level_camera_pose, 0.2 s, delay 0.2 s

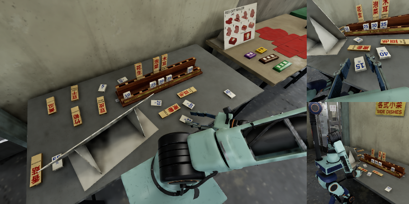R 205 607 352, -77 44 47, 52 -1 86, 59. Base. Camera 1459, 0 80 60, 100 0 0
R551652338423544547552499586059 B500500500

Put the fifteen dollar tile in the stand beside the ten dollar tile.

R551659338423543546551500586059
